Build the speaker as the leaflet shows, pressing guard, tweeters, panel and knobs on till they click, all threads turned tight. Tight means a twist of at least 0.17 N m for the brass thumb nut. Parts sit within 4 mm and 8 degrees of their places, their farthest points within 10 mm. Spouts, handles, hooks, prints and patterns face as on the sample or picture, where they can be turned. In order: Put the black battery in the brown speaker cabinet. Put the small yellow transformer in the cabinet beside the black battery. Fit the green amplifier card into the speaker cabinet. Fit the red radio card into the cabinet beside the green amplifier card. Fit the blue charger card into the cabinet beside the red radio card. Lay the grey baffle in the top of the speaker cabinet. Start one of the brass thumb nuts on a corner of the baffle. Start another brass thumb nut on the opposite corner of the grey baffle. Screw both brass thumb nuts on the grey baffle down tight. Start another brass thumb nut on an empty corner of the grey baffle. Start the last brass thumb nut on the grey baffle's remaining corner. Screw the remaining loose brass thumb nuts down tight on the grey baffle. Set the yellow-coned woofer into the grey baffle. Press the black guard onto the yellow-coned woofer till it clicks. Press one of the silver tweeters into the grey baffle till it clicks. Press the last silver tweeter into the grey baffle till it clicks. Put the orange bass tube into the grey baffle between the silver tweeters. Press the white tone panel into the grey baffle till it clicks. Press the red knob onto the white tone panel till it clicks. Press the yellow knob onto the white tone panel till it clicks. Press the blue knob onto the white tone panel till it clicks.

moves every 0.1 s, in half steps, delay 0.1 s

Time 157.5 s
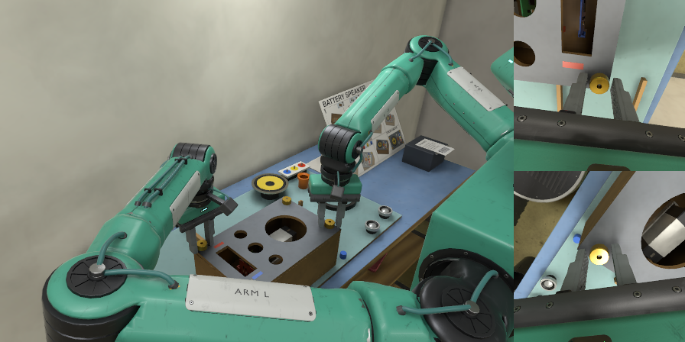C531 R542647431500600500402500479031e604567497 L466646413499600500439499421031e457585320

R502500500500398500500 L504498500500392500500
R504498500500400500500 L504496500500394500500
R504498500500398500500e498524508 L504498500500392500500e502492506
R502498500500398500500 L502498500500392500500
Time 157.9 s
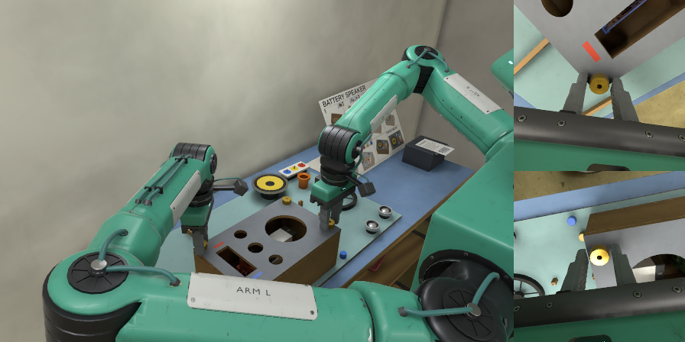C531 R542647431500600499442499419031e604572499 L467646413499600500514500401031e457583320

R502498500502398500500 L502498500500392500500
R502498500500402500500e498522506 L502498500500396500500e500492504
R504500500500414500500 L502498500500408500500
R504500500500436500500 L504496500500432500500
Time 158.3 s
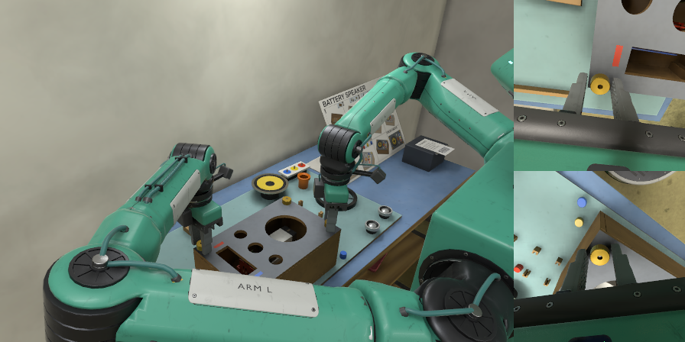C531 R542647432500600500511500401031e603577500 L466646413499600500579501439031e458581320

R502498500500488500500 L504498500500486500500e500498502
R502498500500542500469 L502498500500542500469
R502498498500582502500e502480494 L502498500500580500500
R502500498500600502500 L502498500500600500500e498508502
